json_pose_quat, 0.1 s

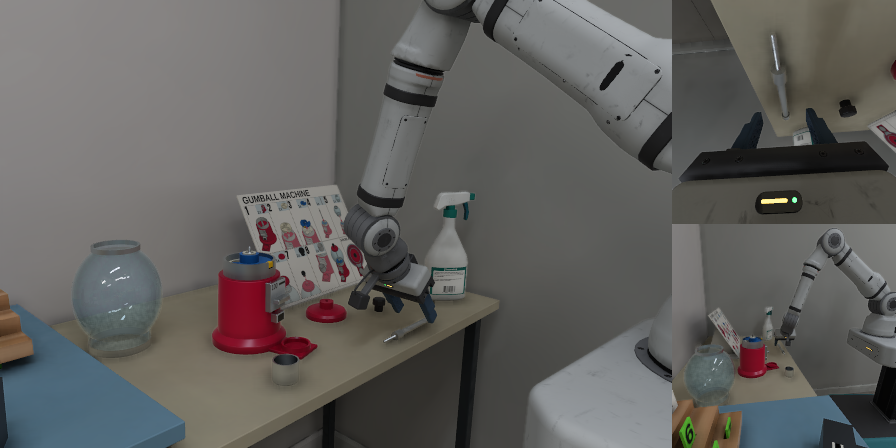R 554 -136 40, 10 -64 -77, 99 14 1, 60. Camera -30 579 372, 73 -65 -19, -66 -75 3
{"arm": {"position": [0.554, -0.136, 0.040], "rotation": [0.261, 0.616, 0.709, -0.221], "gripper": 0.060}}

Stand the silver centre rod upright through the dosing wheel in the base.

{"arm": {"position": [0.557, -0.146, 0.018], "rotation": [0.262, 0.616, 0.709, -0.221], "gripper": 0.026}}
